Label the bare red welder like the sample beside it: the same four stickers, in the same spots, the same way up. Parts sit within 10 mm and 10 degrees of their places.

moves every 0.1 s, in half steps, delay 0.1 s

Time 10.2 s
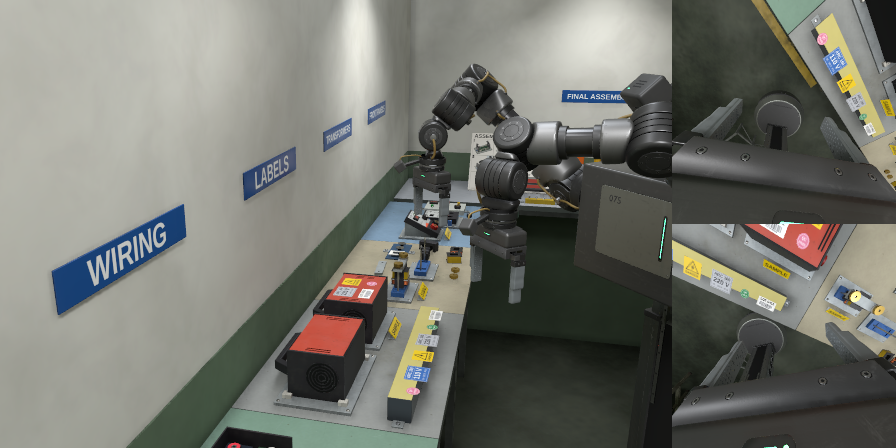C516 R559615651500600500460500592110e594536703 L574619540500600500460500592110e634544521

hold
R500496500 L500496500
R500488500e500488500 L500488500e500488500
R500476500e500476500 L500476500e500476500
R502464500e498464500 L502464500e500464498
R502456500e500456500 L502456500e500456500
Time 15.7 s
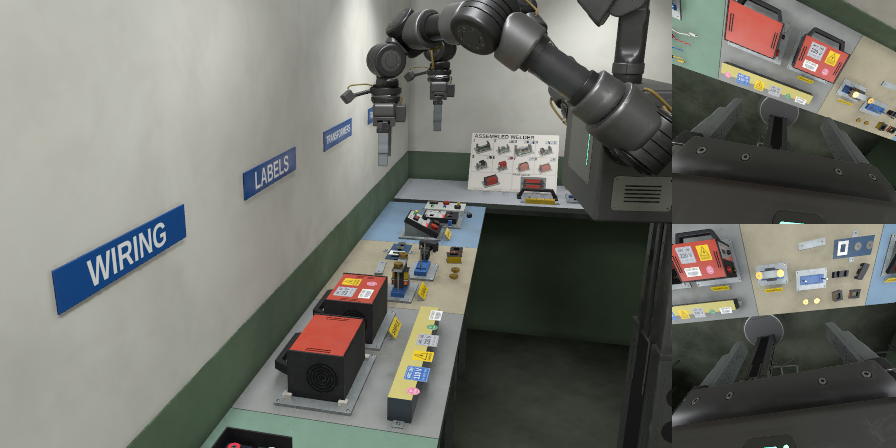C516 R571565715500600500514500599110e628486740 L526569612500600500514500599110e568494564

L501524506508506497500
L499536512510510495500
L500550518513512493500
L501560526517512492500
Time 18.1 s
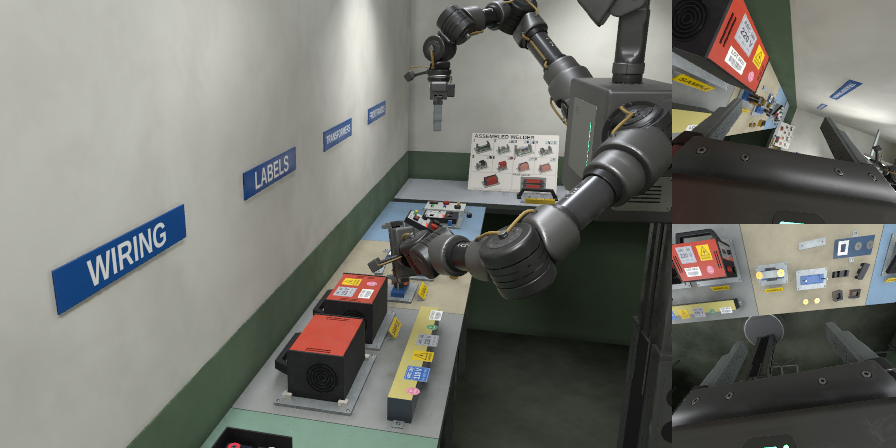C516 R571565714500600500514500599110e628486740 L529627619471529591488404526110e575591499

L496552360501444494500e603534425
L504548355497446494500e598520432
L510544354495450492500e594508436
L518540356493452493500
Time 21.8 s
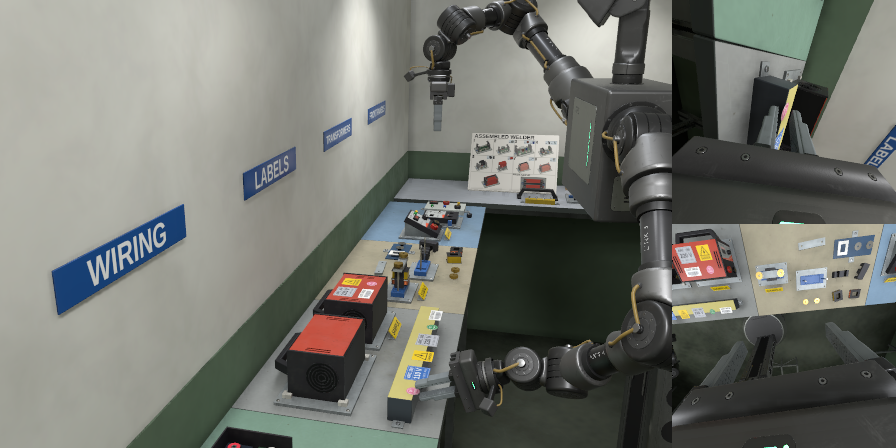C516 R571565715500600500514500599110e628486740 L539675544409534524467406509018e628616484

hold
L500500500500500500482
hold
hold
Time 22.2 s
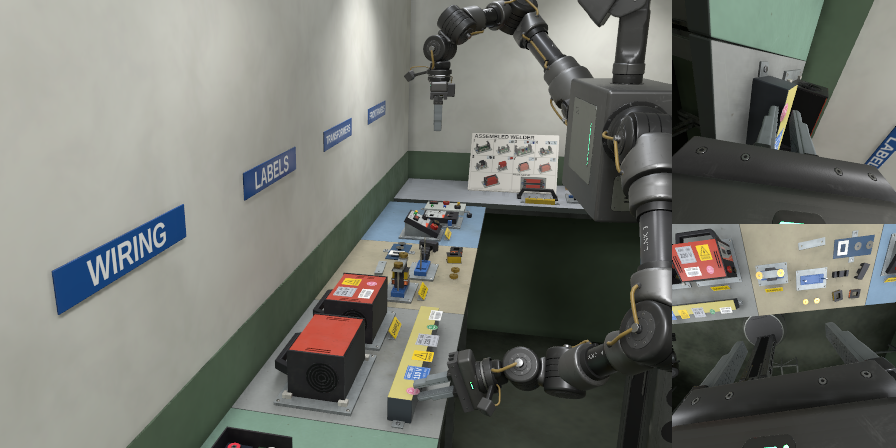C516 R571565714500600500514500599110e628486740 L538675544409535524467406509018e627616484

L500500500
hold
hold
hold
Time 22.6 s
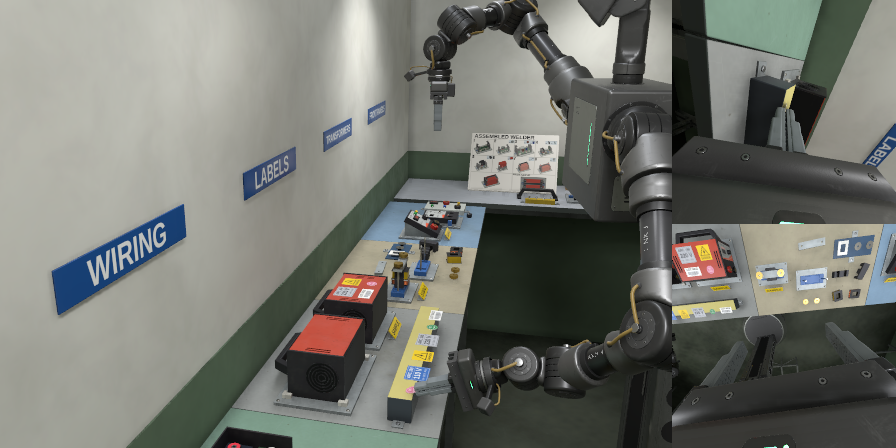C516 R571565715500600500514500599110e628486740 L538674544409533524468406508000e627616484

hold
L502498500
L502486502e491486489
L500468504497500494500
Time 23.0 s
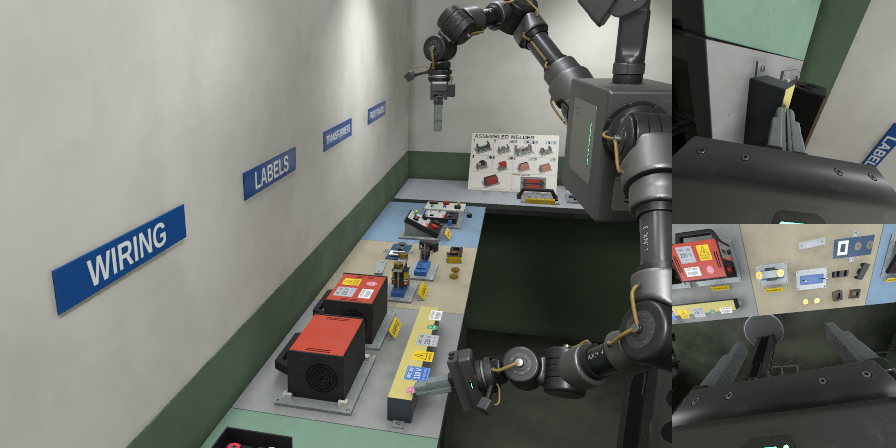C516 R571565715500600500514500599110e628486740 L538674544409533524468406508000e627616484

L493452511497500492500
L481436528497500488500
L465426550496502484500
L453430569496502482500
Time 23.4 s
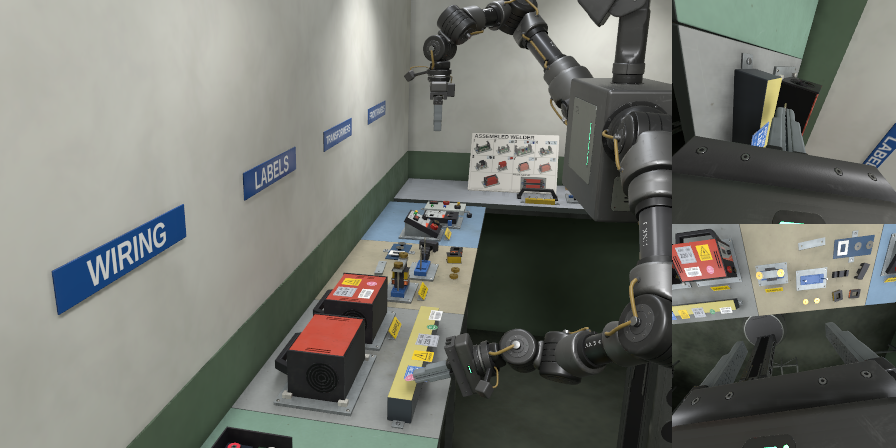C516 R571565714500600500514500599110e628486740 L537666547411538523463408510000e624612480

L444442582496500484500
L439458589497500486500e425518552
L437466593497500486500e418516561
L433474591496500484500e412510567
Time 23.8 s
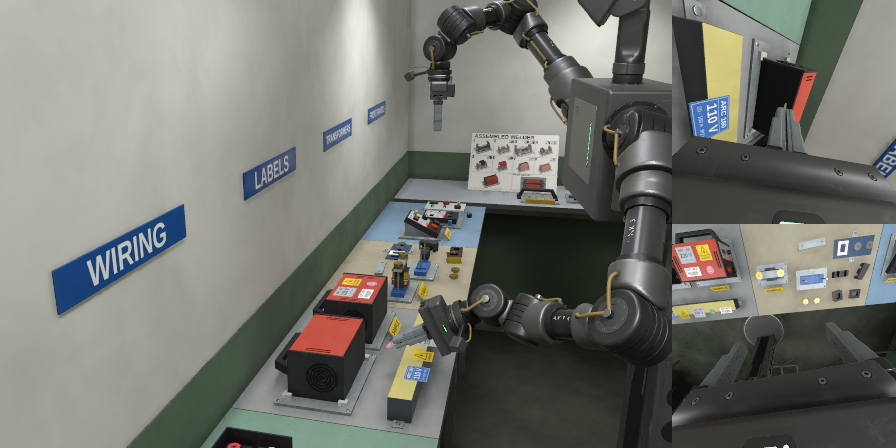C516 R571565714500600500514500599110e628486740 L527654561415548522454412512000e612613486

L433482591496500484500
L426492586494500480500
L426504580494502479500e440530604
L435514557496502478500e466538602
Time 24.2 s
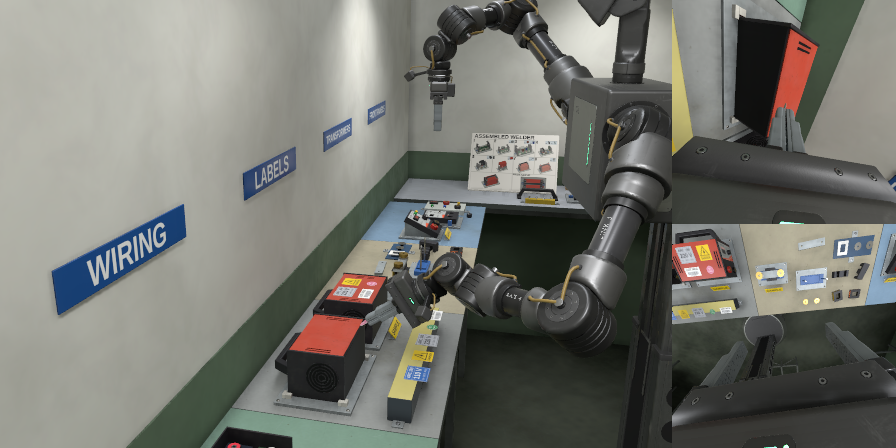C516 R571565714500600500514500599110e628486740 L513651579421557520445418515000e596615501

L455524535496502482500e488538586
L477518514497500488500
hold
hold
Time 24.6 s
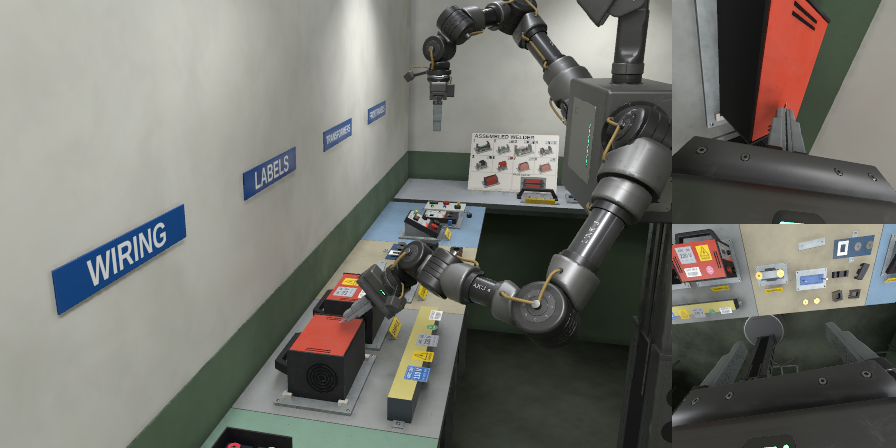C516 R571565715500600500514500599110e628486740 L503654588428567519435426517000e592621517

hold
hold
L498504502
L496508502500502500500e509508507
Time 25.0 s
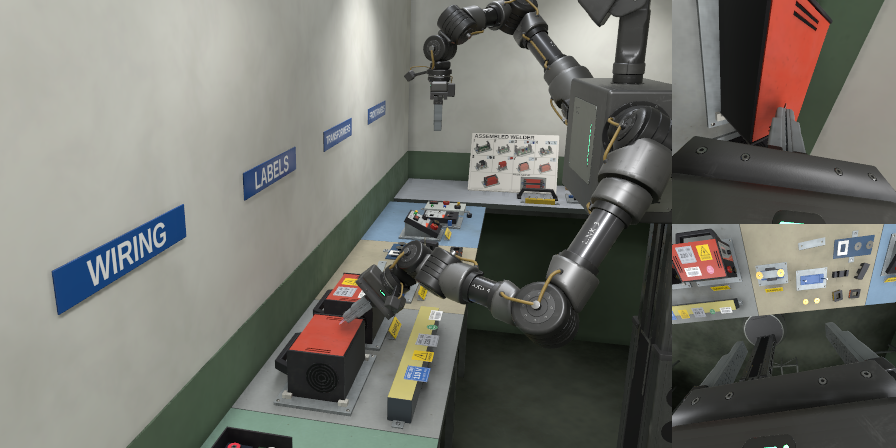C516 R571565714500600500514500599110e628486740 L503654587428567519435426517000e592621518

L496508502e511512511
L498508500500500500510e513512511
L498502500500500502507e507506505
L500502500500500500516
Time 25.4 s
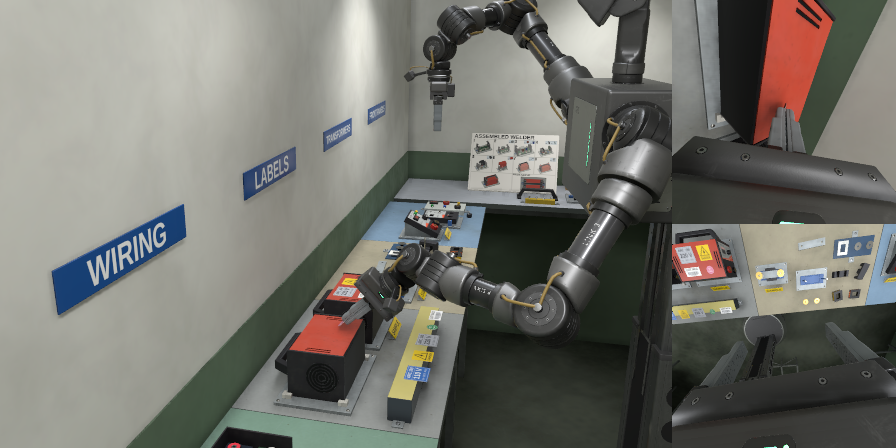C516 R571565715500600500514500599110e628486740 L502655588428567519435426518002e593623519

L500500500
hold
hold
hold
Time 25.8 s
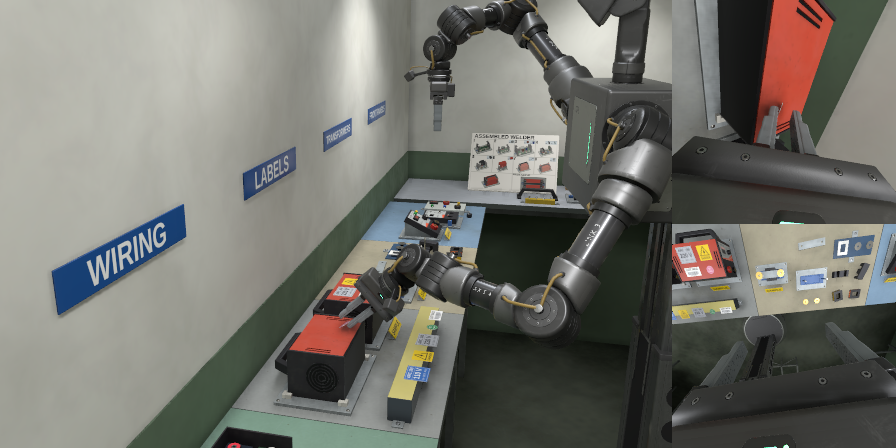C516 R571565715500600500514500599110e628486740 L502655588429567519435426518018e594623520

L500500500500500496500
L500500500497500490500
L500500500497500488500
L500502500497500486500e500512536
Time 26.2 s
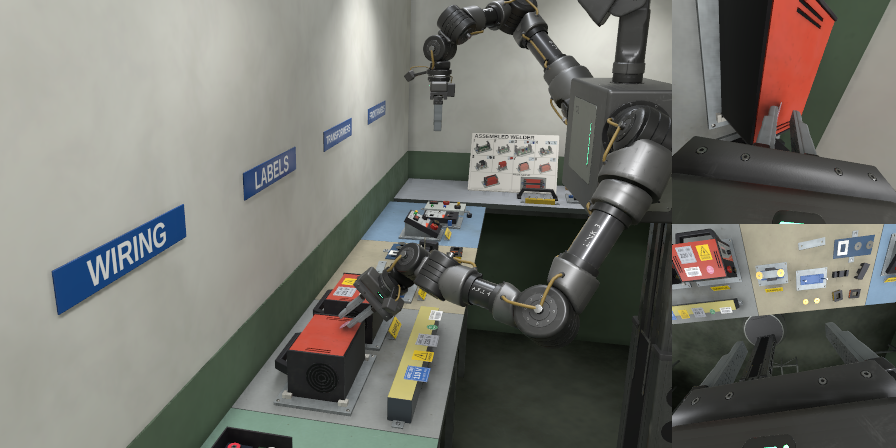C516 R571565714500600500514500599110e628486740 L502656588430569519433428518018e593624521

L500502500497500486500
L500502500497500486500e501516550
L500500498497500486500
L502502500496500484500e502512556
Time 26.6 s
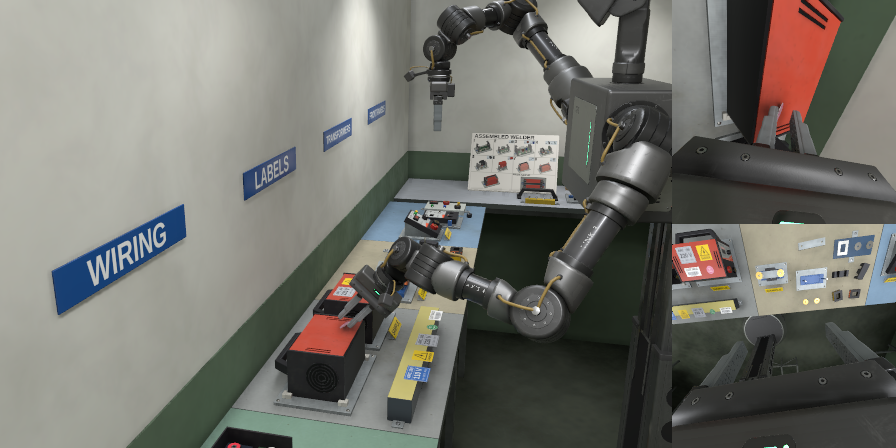C516 R571565715500600500514500599110e628486740 L502656588437575517427434520018e593626529

L500500500495500486500
L500502500494500484500e496506561
L500502498494498484500
L502502500496500482500
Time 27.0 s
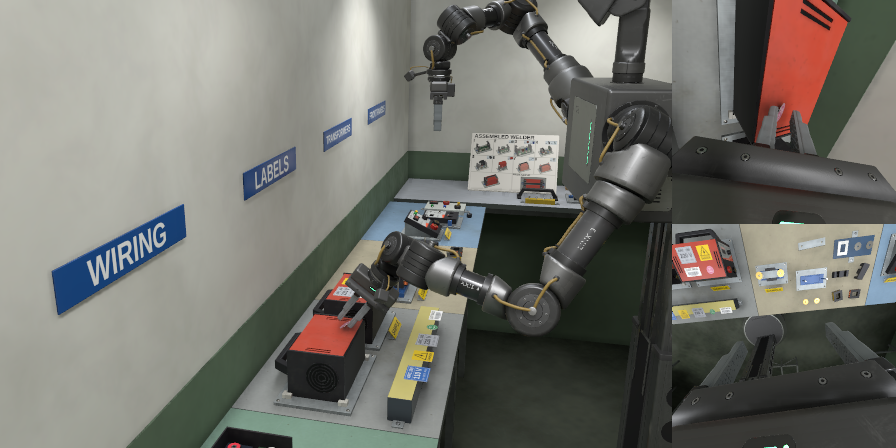C516 R571565715500600500514500599110e628486740 L502656588444582515421442522018e592627539

L500502500494500482500
L500502500494500480500
L502502500494498479500
L502502500494500479500
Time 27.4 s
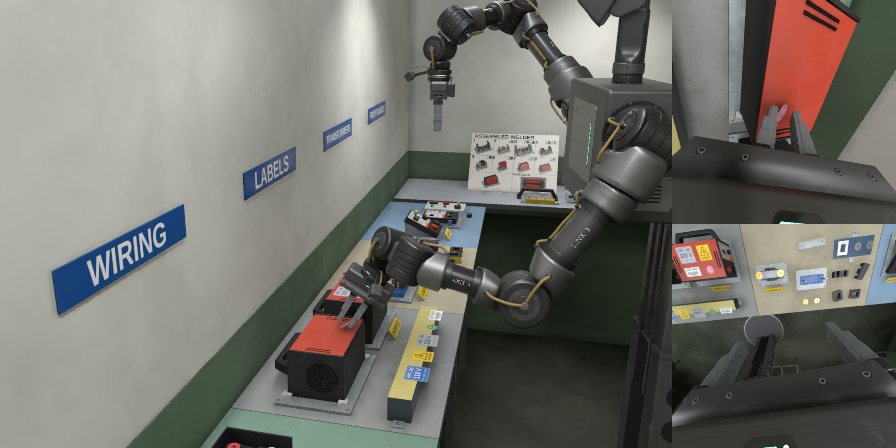C516 R571565715500600500514500599110e628486740 L502657588454588512415453523018e590626550

L502502500494500477500
L500502500494500477500
L502500500496500482500
L502500500497500492500
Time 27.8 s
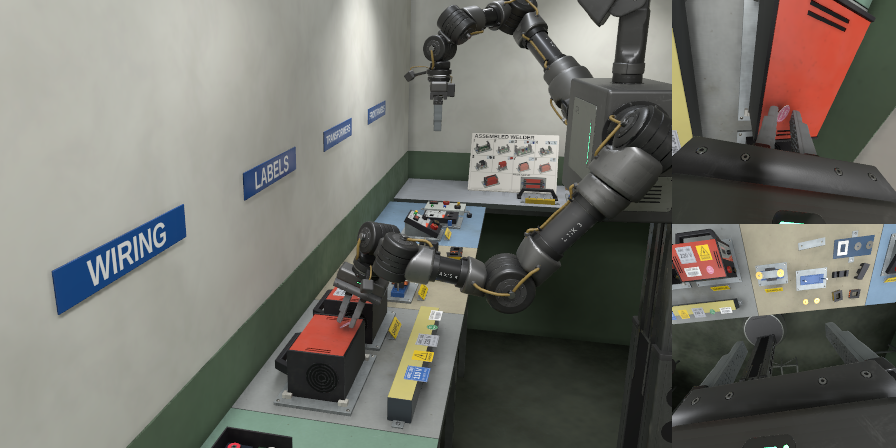C516 R571565715500600500514500599110e628486740 L503657588469594509409467525018e585622560

hold
hold
hold
hold
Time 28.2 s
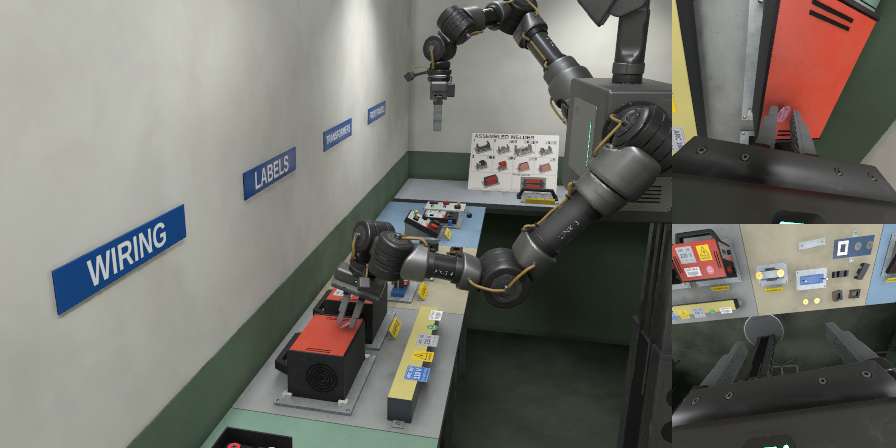C516 R571565715500600500514500599110e628486740 L503657588472596508408471525018e584620562

hold
L500502500497492492500
L502504500496482484500
L502504500496478480500
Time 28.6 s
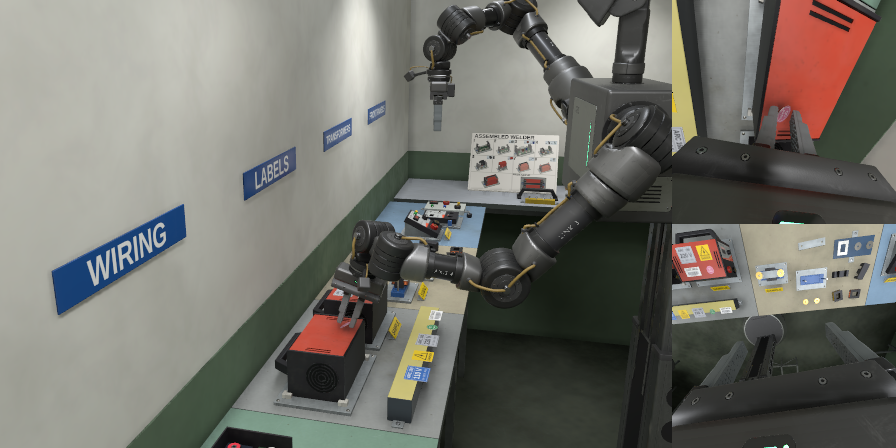C516 R571565715500600500514500599110e628486740 L503658587473596507407472524018e583620562

L504506500496480478500
L504508498495488472500
L506510499497494466500e453448511
L506510499497498474500e464460504
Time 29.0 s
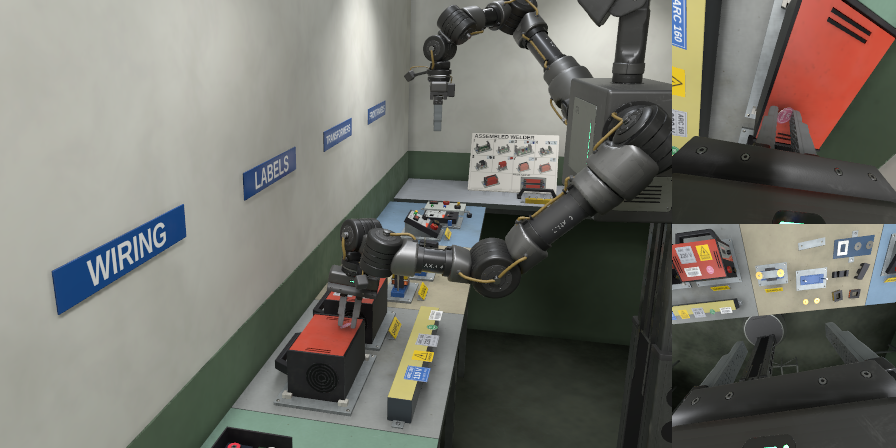C516 R571565715500600500514500599110e628486740 L504659588487599501402487512018e578615565

L506510499e484482500
L506510499
hold
hold
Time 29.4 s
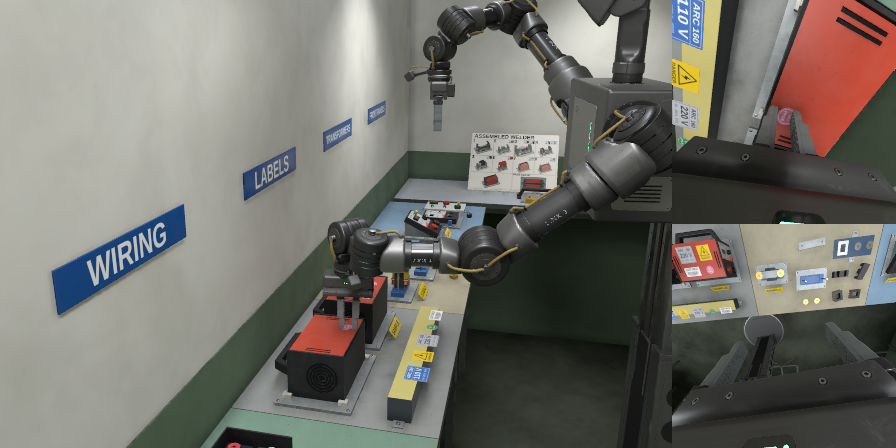C516 R571565715500600500514500599110e628486740 L505660587499600500401499512018e574610566

hold
hold
Le510512501
Le519520504
Le522524504
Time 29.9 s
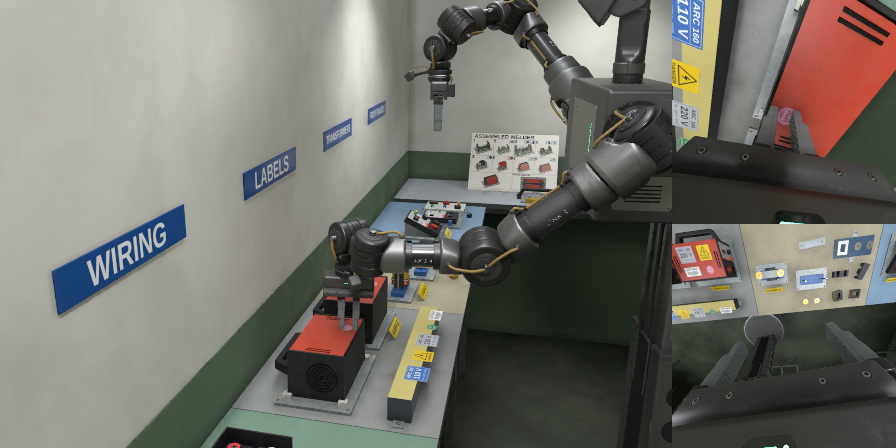C516 R571565715500600500514500599110e628486740 L505660587498600500401498512018e574610566

Le522522502
hold
Le516516498
hold
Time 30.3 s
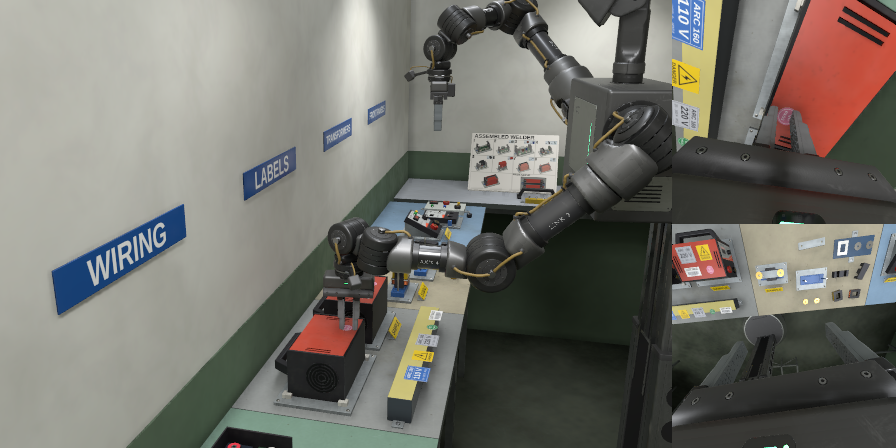C516 R571565715500600500514500599110e628486740 L505660587498600500401498511018e578614567

hold
Le508508499
hold
hold
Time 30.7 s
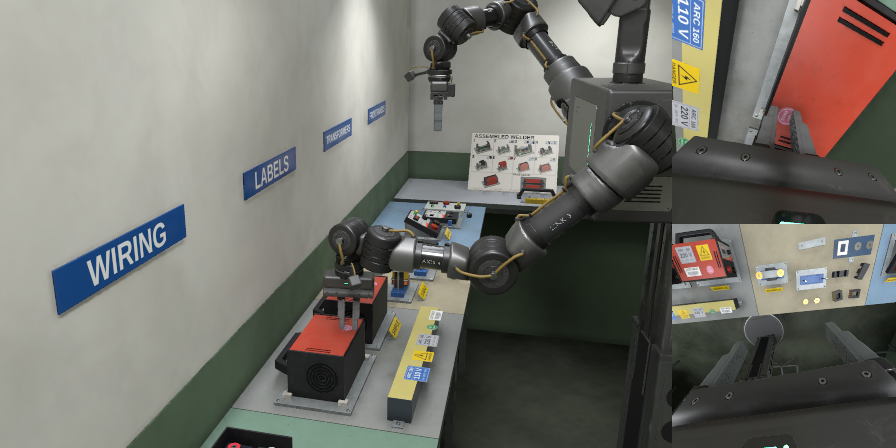C516 R571565715500600500514500599110e628486740 L505660587498600500401498511018e579615567

hold
Le496496502
Le492490505
Le489486507
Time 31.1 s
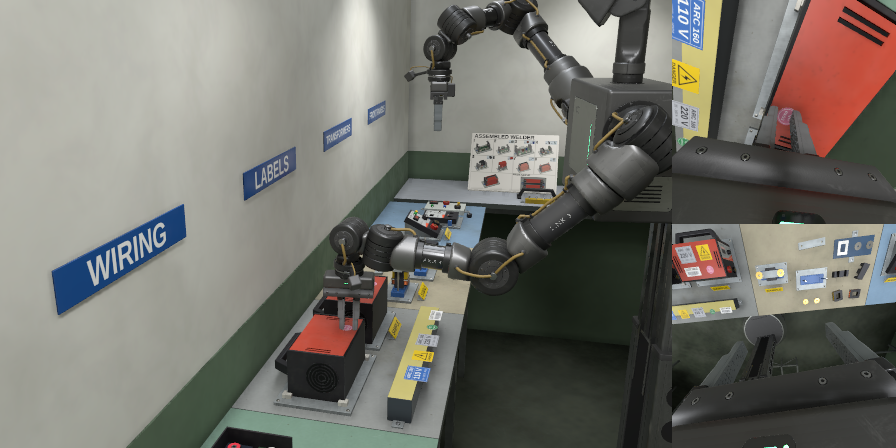C516 R571565715500600500514500599110e628486740 L505660587498600500401498512018e579616567

L500504500500500502500e493486511
L500498500501500512500e508506501
L502490500502500524500
L504482498504500536500e548550479
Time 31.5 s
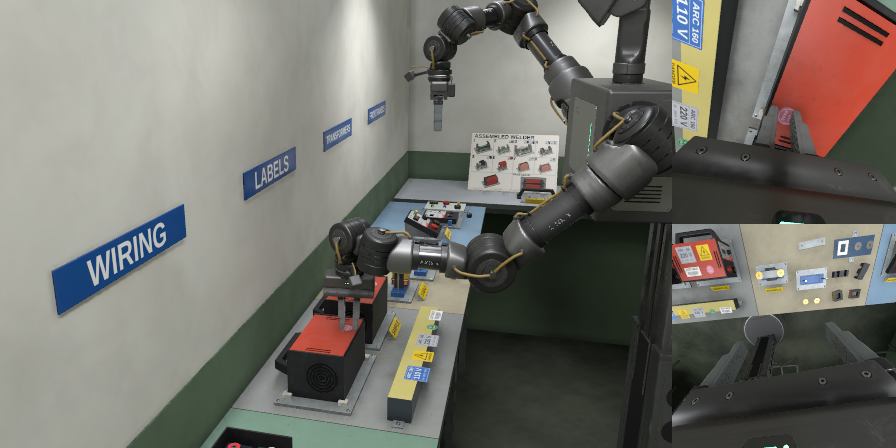C516 R571565715500600500514500599110e628486740 L505660588496600500401496512018e578614567

L508476497504502540500e574566476
L512474499506500542500e586572459
L516476500506500542500e552548459
L518476498506500544500e544530455
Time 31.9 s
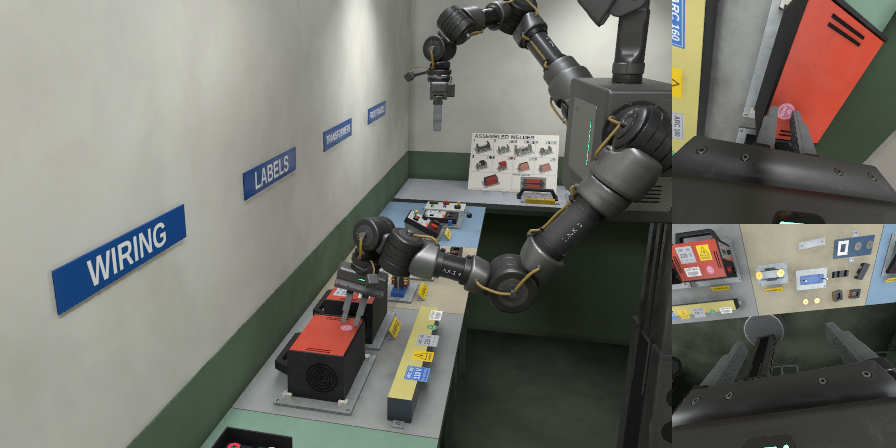C516 R571565715500600500514500599110e628486740 L506656587472596503405472511018e591626562

L522478496505500548500e556538416
L534484495507502548500e579546386
L538484498506502544500e588542455
L553486505506502544500e603540544
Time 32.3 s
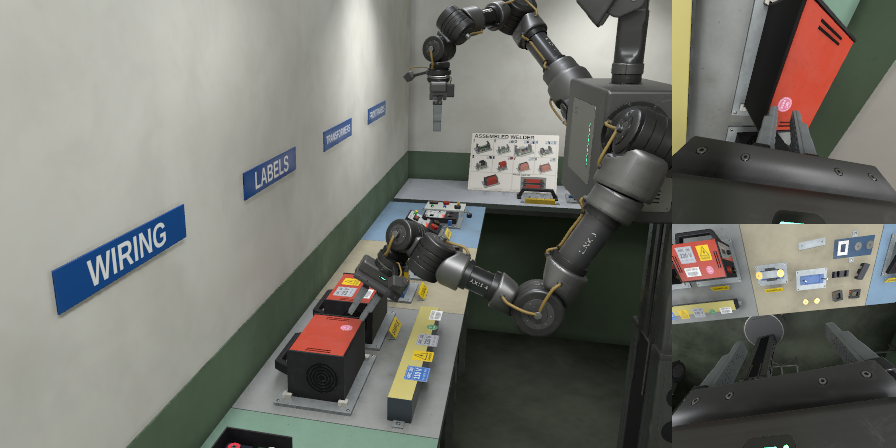C516 R571565715500600500514500599110e628486740 L509652587446584506417446510018e601633548

L572490517505500548500e625544564
L607502529501498552500e651546545
L631510541499498550500
L624512556500500538500
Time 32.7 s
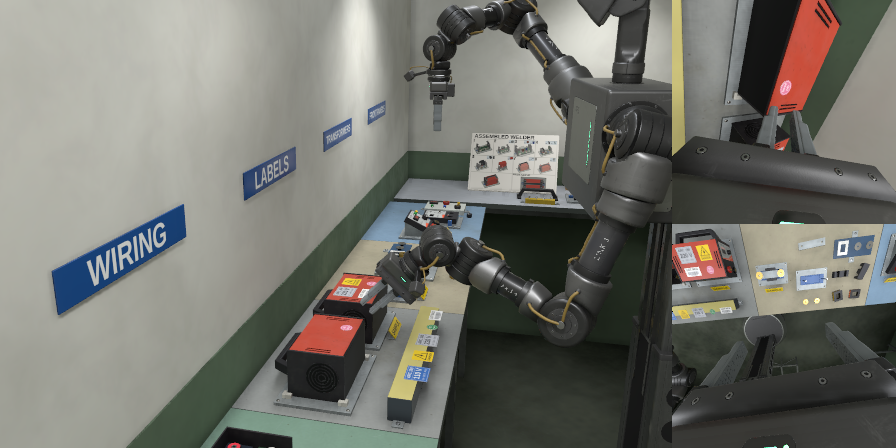C516 R571565715500600500514500599110e628486740 L518649592427567513433426508018e619640552

L597508569503506526500
L594516577502506520500
L591516581502506518500
L591520585504506516500e578496520
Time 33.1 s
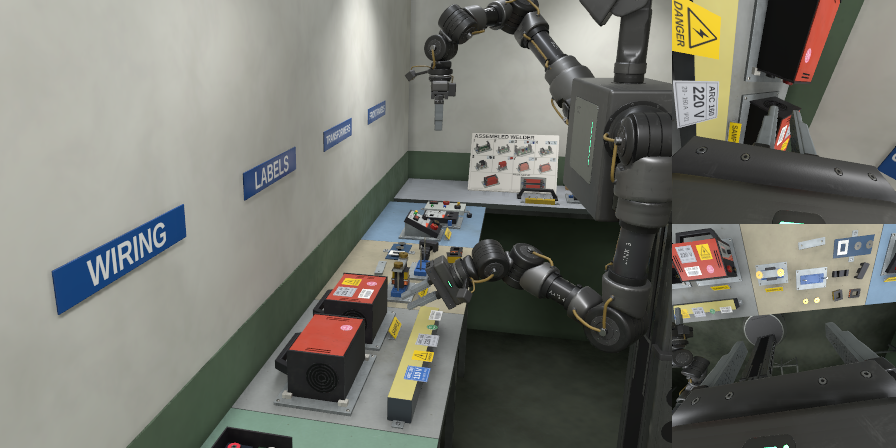C516 R572565714500600500514500599110e628486740 L540651604415550515450414509018e643643555

L591522585503508514500e568494515
L587532582503508514500e558492514
L580544580503508514500e552490517
L566564576503506512500e534492517
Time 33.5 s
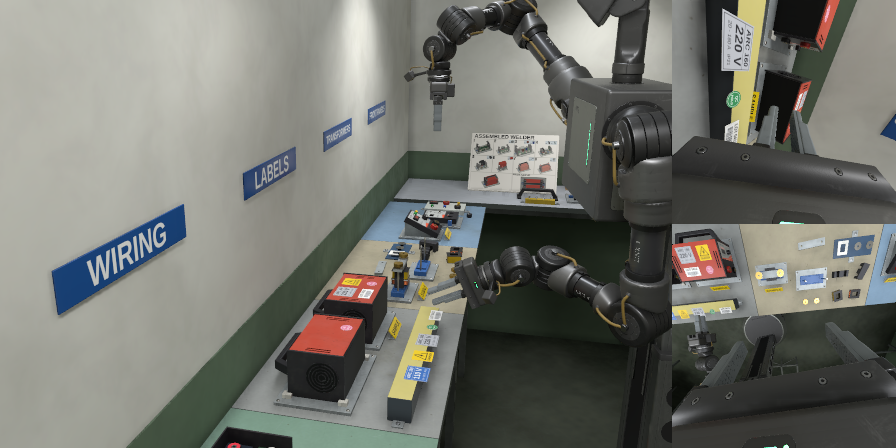C516 R571565715500600500514500599110e628486740 L557656620411541520460409509018e657642559

L547580566503506510500
L525580548
L505564526
L497538508500502500500
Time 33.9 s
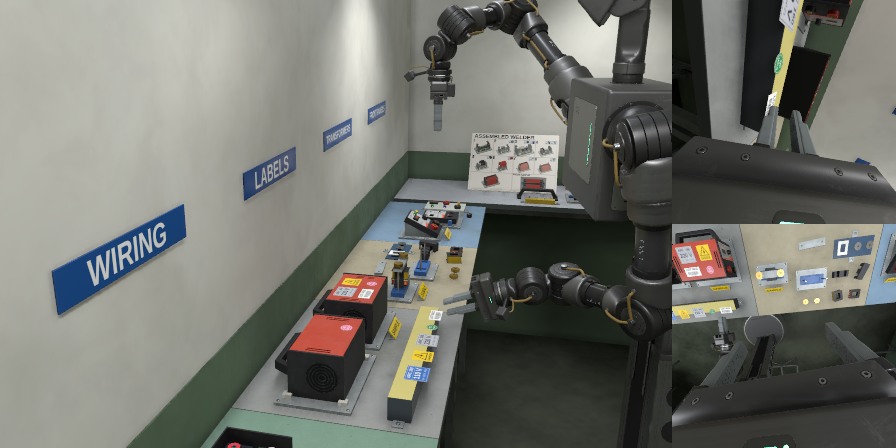C516 R571565715500600500514500599110e628486740 L568669633409535524467406509018e661641563

hold
hold
hold
hold
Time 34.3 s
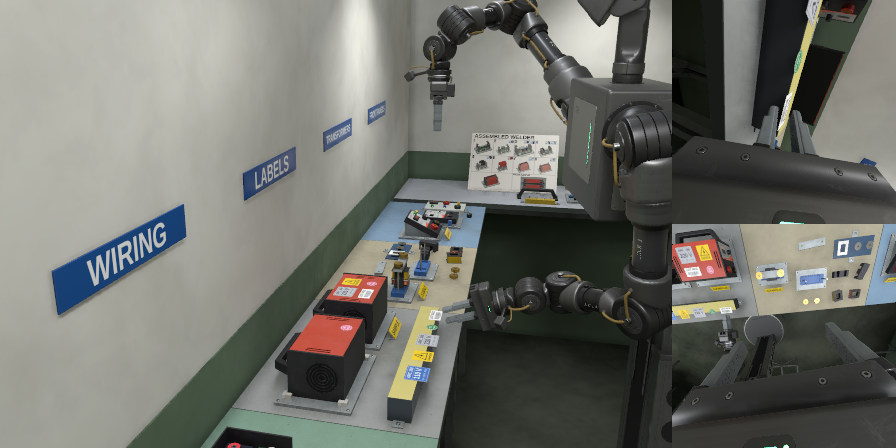C516 R571565714500600500514500599110e628486740 L567674634409534525467406509018e660641564

L490504505e484502504
L483506508e473504507
L479506508e468504505
L482502506e472504503
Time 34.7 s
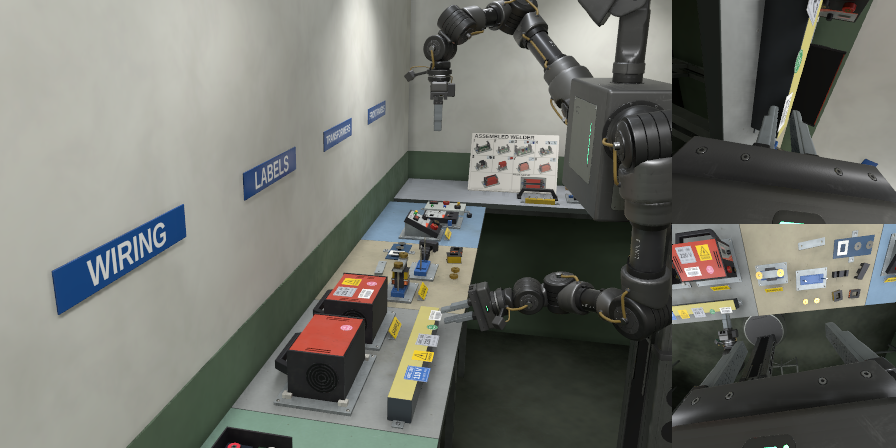C516 R571565715500600500514500599110e628486740 L566675635409534524467406509018e658641564

L490502503500498500500e482502502
hold
hold
L500498500500500500482
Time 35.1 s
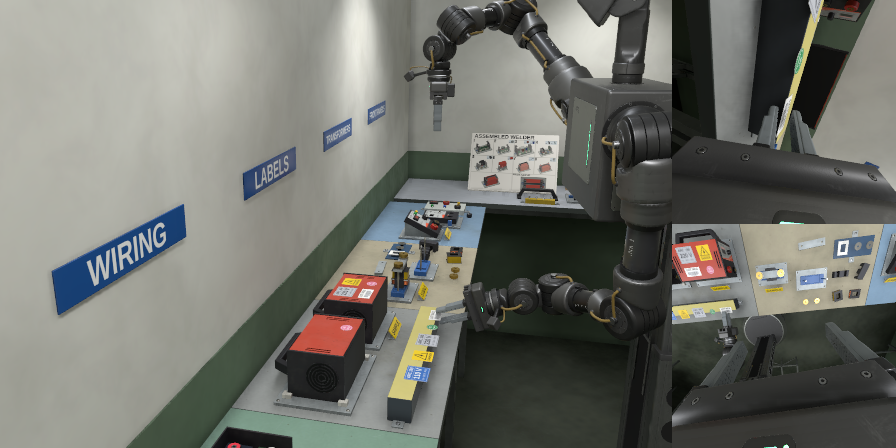C516 R571565715500600500514500599110e628486740 L563675636409534524467406509018e654642565

hold
hold
hold
hold
hold
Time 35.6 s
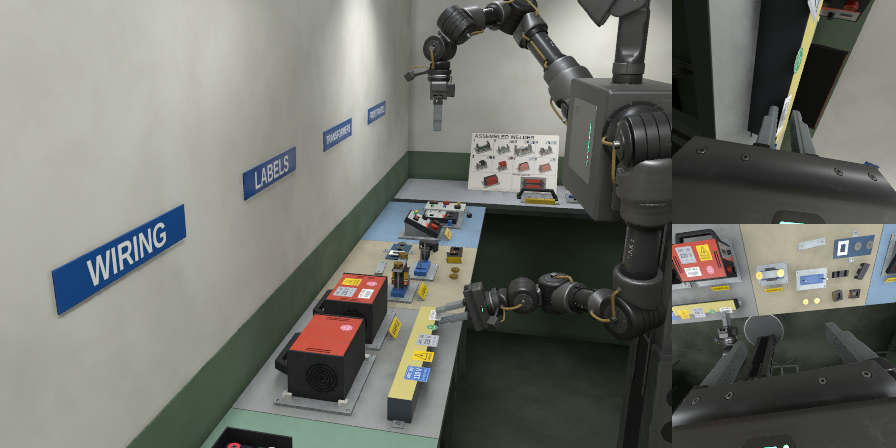C516 R571565715500600500514500599110e628486740 L563675636409534524467406509017e654642565

hold
hold
hold
hold
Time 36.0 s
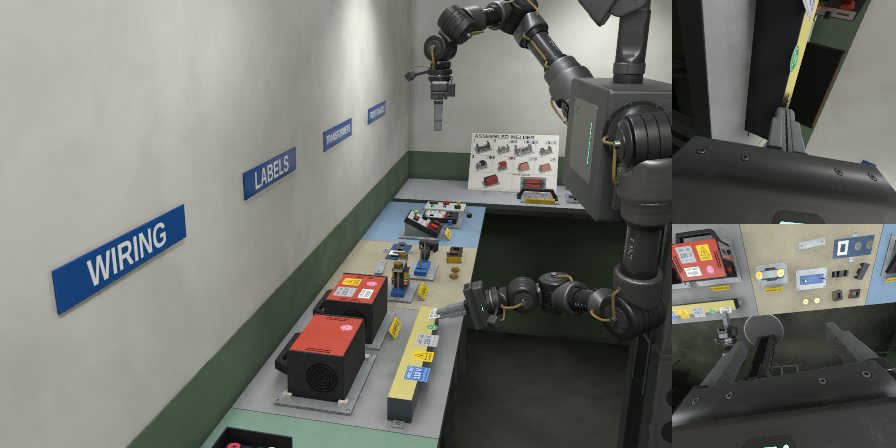C516 R572565714500600500514500599110e628486740 L563674636409533524468406508000e654641565

L502500498
L502488498
L497470492497500494500
L490454485497500492500
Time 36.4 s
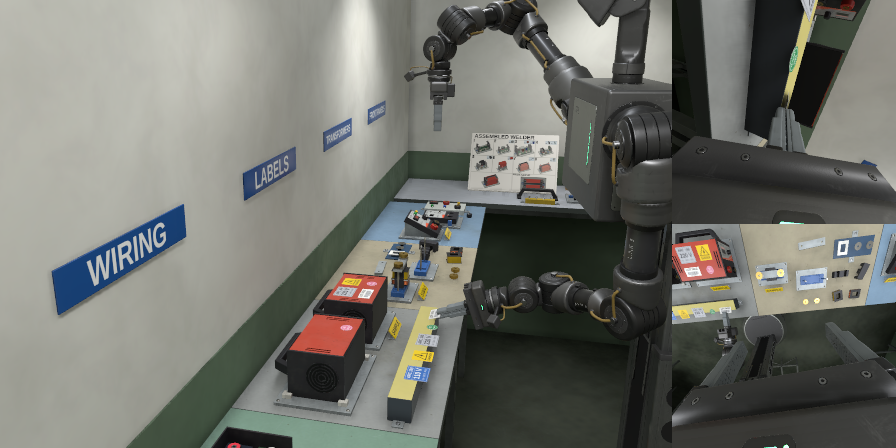C516 R571565715500600500514500599110e628486740 L563673636409534524467406509000e654642564

L470442465497500488500
L452438442497500488500
L436444424497500488500e457508452
L431456416499500490500
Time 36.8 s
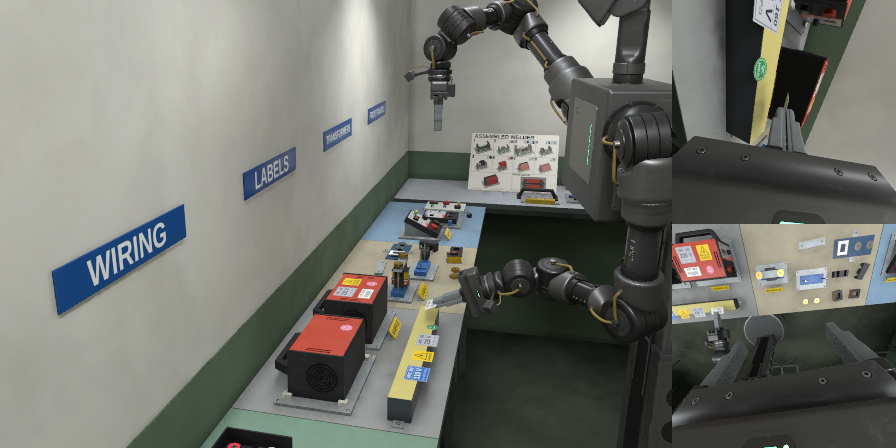C516 R571565715500600500514500599110e628486740 L558663630411540523461408511000e652642561

L427464413499500490500
L427470413497500490500
L427476413497500492500
L425478409497500494500e432494418
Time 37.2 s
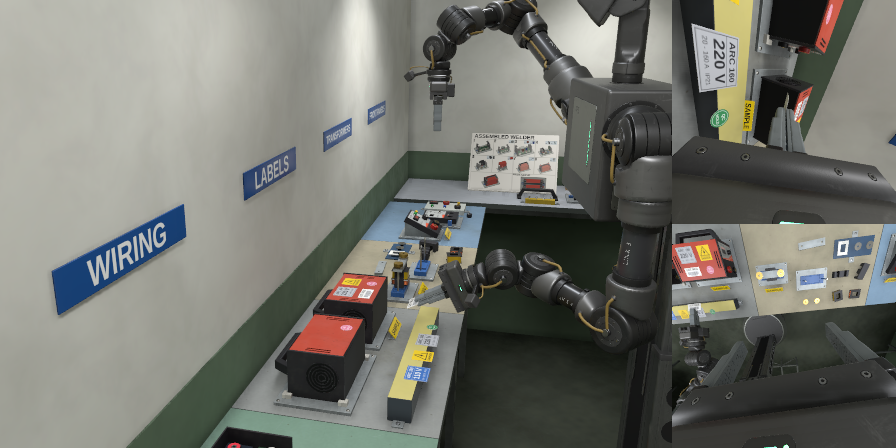C516 R571565714500600500514500599110e628486740 L545656613415547523455412512000e642643551

L425484409497500492500e430488406
L423484409497500492500
L423488409499500492500
L423488411499500492500
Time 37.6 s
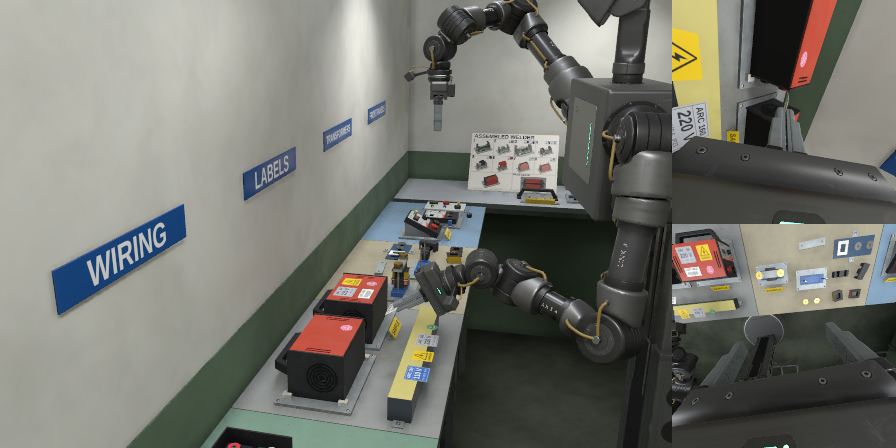C516 R571565715500600500514500599110e628486740 L530652596417551522451414514000e629641535

L421490413497500490500
L419494418497502488500
L416502422496502484500e435472472
L415510430496502482500e427472493
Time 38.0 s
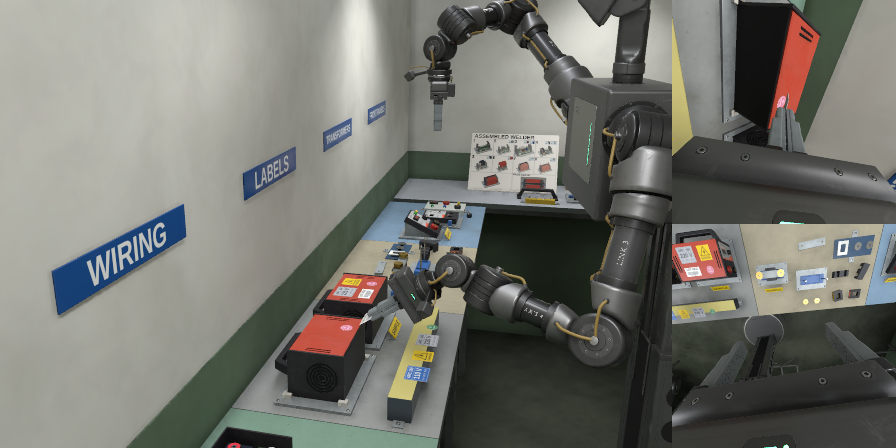C516 R571565714500600500514500599110e628486740 L514650580420556521446417515000e619636522

L429518453496500482500e431476511
L447522477496500484500e444482520
L473516495497502490500
hold
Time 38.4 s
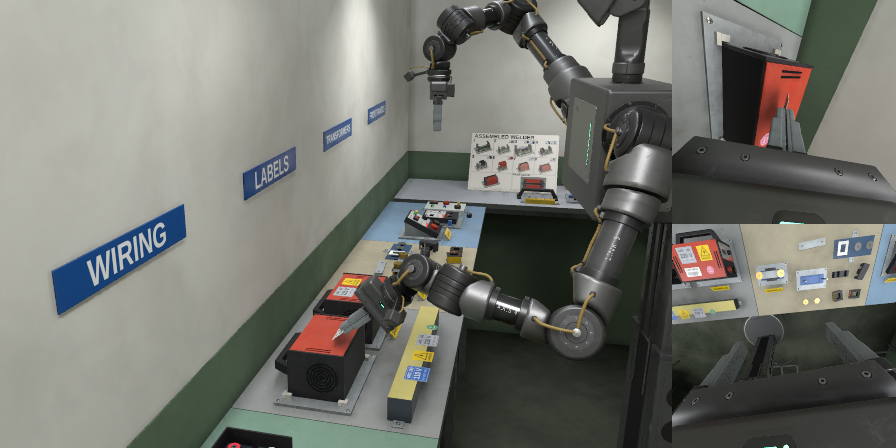C516 R571565714500600500514500599110e628486740 L500653569427565520437424517000e606631522

L502500502500500498500
hold
hold
hold
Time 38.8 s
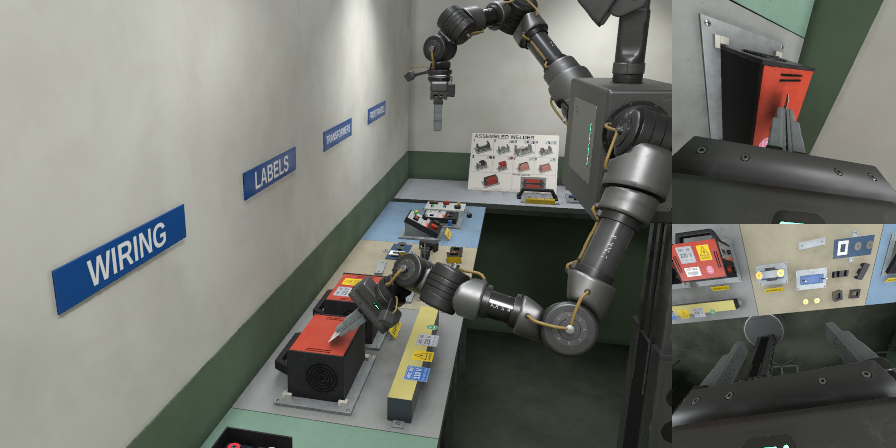C516 R571565715500600500514500599110e628486740 L499653569428567519435426517000e604631523

L496506502
L492510503
L494510503
L496506500500502500510
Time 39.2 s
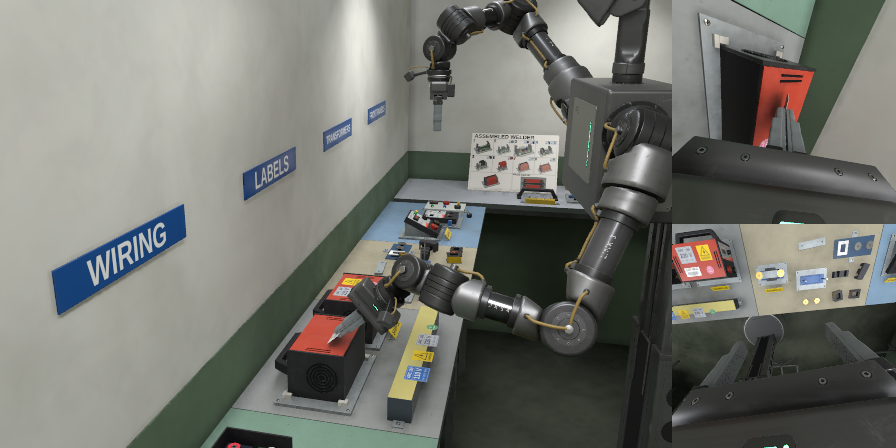C516 R571565715500600500514500599110e628486740 L498654569428567519435426517000e604631523

L498504500500500500507
L498500498500500500518
L500500500
hold
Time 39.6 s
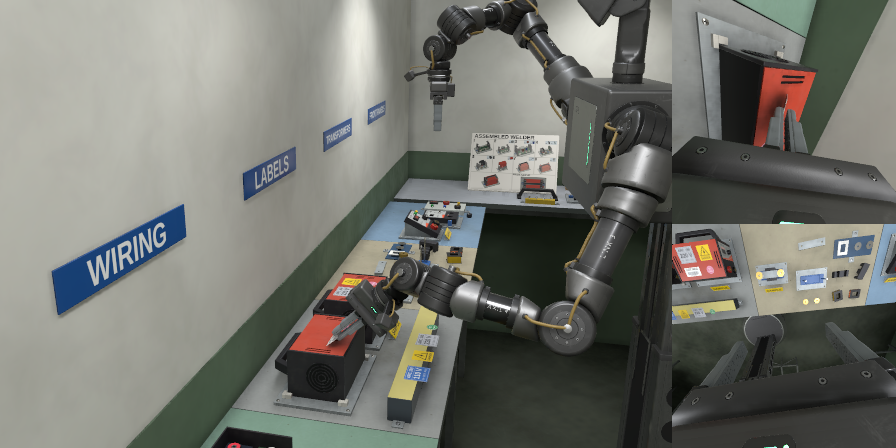C516 R571565714500600500514500599110e628486740 L498656570429567520435426518004e603631523

hold
hold
L500500500497500494500
L500502500497500488500
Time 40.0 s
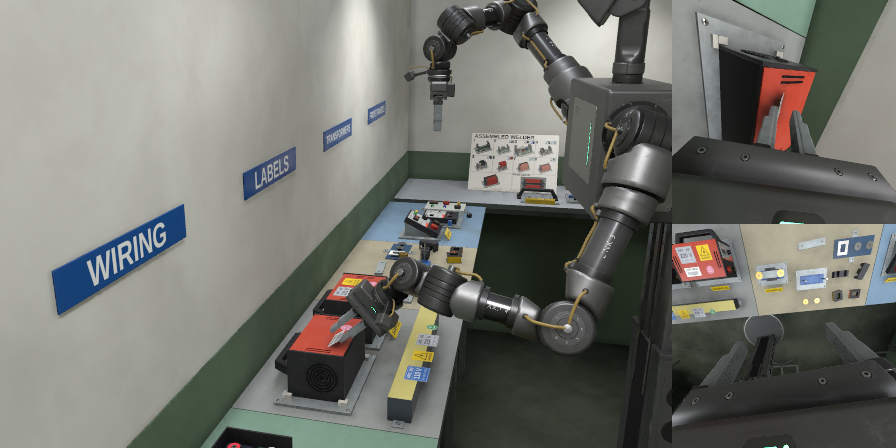C516 R571565715500600500514500599110e628486740 L498655570429567520435426518018e603630523

L500500500496500484500
L502504500496500482500
L500502500494500480500
L500502500494500480500
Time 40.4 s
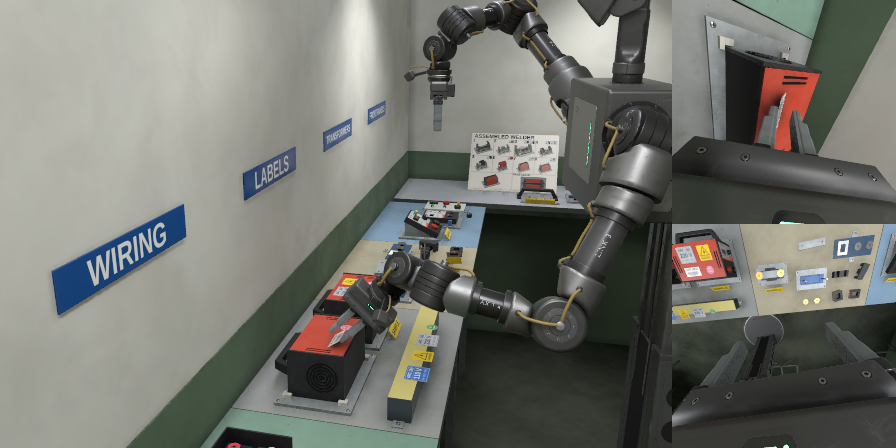C516 R571565715500600500514500599110e628486740 L498656569435574518429432519018e600630528

L500502500494500480500
L502504500494500480500e464484538
L500502500494500479500
L500502498494500477500
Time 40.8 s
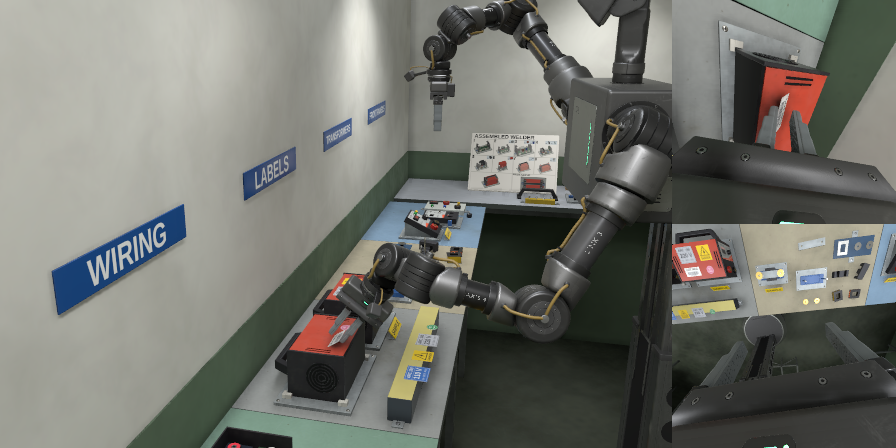C516 R571565715500600500514500599110e628486740 L498656569445582515421443522018e593628535

L502502500493500475500
L502502500493500473500
L502504500491500471500e456466565
L502504500491500469500
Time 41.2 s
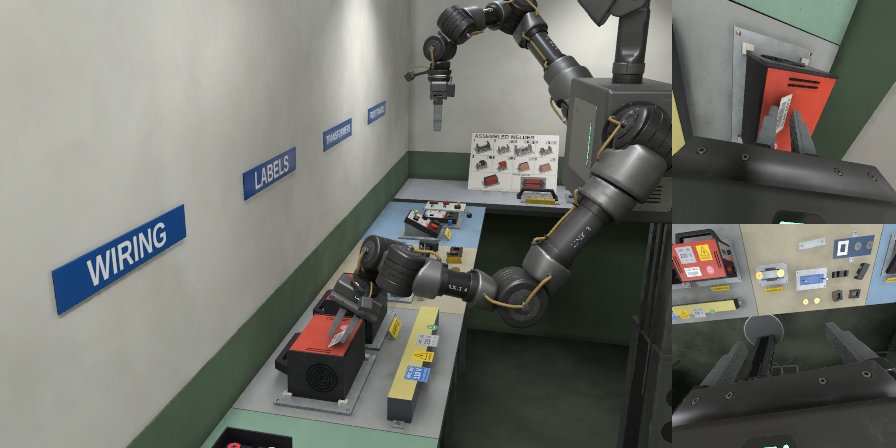C516 R571565715500600500514500599110e628486740 L498657569459590512413457524018e585623545

L506508501490500465500
L506510499488500463500
L506512499488500459500
L506512497488500463500e443434498
